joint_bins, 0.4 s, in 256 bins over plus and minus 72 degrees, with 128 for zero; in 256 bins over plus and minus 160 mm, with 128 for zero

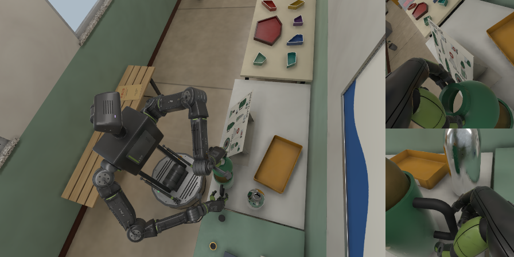R joints 49 28 -72 82 72 -28 39, 518 35 96, -21 68 -70, 96 29 -1, 32, tips 15 14 124, 15 79 125, 6 43 74, -10 40 66, -21 39 60. L joints 125 13 -122 86 109 -106 152, 482 148 362, 1 -1 -100, 8 -100 1, 49, tips 15 -12 124, 23 -76 125, 5 -76 125, -10 -43 56, -22 -42 51. Torso joints 442. Base. Camera 701 -77 1327, -40 28 -87, 83 52 -21

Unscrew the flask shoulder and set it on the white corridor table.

134 136 132 132 138 122 124 85 128 128 128 128 128 128 128 128 128 128 128 128 128 128 128 143 154 118 154 119 134 115 91 128 128 128 128 128 128 128 128 128 128 128 128 128 128 128 128 128 128 128
